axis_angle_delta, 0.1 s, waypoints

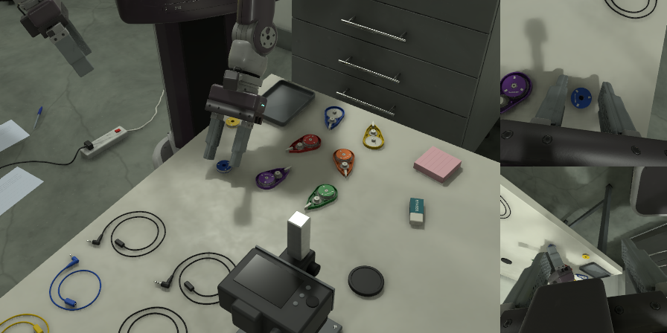R 352 -312 170, 24 37 -90, -97 1 -26, 94. L 540 -112 30, 50 -46 -74, -68 -73 -1, 41. Camera 1347 -279 777, -70 19 -69, 30 95 -4

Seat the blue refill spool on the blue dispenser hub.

right position: 0.0 0.1 0.0; rotation: -0.69 -0.72 0.00 0.1
left position: 0.0 -0.1 -0.7; rotation: -0.78 -0.63 -0.04 0.3
